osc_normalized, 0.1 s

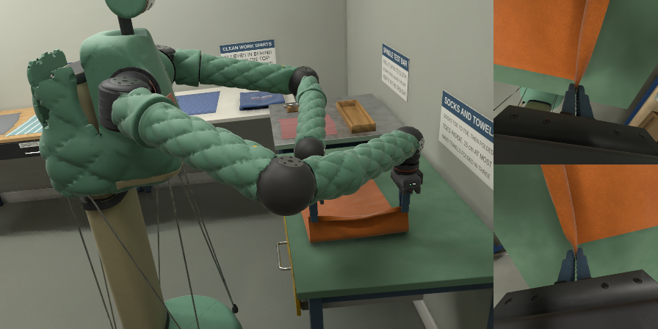R 833 -265 917, 1 0 -100, -2 100 0, 6. L 566 -273 916, 1 -1 -100, 3 -100 1, 4. Base. Camera 445 -1346 1617, -5 90 -43, 99 0 -11

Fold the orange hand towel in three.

[-0.003, 0.139, 0.012, 0.000, 0.000, 0.000, 0.87, -0.003, 0.140, 0.012, 0.000, 0.000, 0.000, 1.00, 0.000, 0.000, 0.000]
